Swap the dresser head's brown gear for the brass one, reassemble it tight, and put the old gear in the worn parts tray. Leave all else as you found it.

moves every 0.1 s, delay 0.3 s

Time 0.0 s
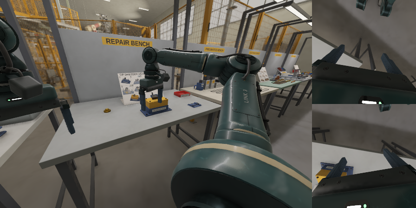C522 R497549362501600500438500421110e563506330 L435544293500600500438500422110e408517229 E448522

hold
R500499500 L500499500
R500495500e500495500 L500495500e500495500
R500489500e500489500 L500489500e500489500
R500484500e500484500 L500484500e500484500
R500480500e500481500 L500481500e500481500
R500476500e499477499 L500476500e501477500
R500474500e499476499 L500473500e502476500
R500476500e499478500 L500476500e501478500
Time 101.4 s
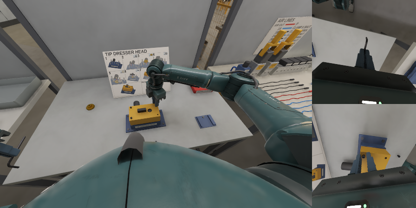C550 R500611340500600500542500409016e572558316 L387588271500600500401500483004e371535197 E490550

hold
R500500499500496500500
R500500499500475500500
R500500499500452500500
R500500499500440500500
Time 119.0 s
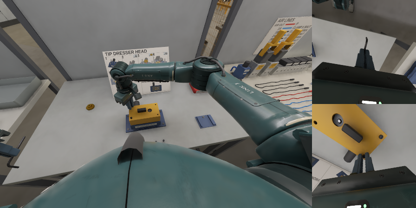C550 R467610335500600500458500409009e540546318 L387588271500600500401500483004e371535197 E490550

R500500499500502500510
R500500499500508500507
R500500500500528500500
R500500501500549500500e500506499
R500500500500559500500
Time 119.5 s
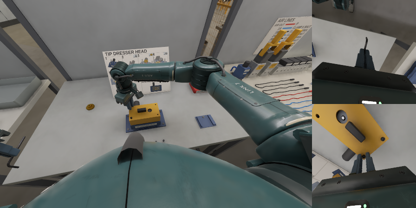C550 R467610334500600500462500407012e540546318 L387588271500600500401500483004e371535197 E490550

R500500500500561500500
R500500500500561500500
R500500500499561500500
R500500500499561500500
R500501500500562500500
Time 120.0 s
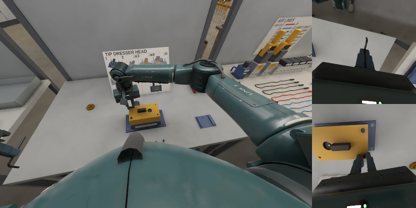C550 R467610335500600500403500475016e540548318 L386588271500600500401500483004e371535197 E490550

R500501500500562500500
R500500500500561500500
R500500500500561500500
R500500500500561500500
R500500500500561500500e501509498
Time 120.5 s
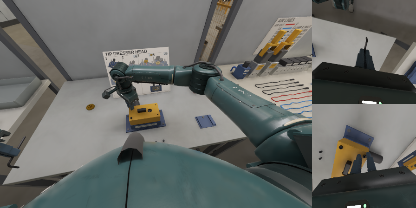C550 R467611334500600500435500576016e540550318 L387588271500600500401500483004e371535197 E490550

R500500500500562500500
R500501500500562500500
R500500500500561500500
R500500500500561500500
R500500500500561501500
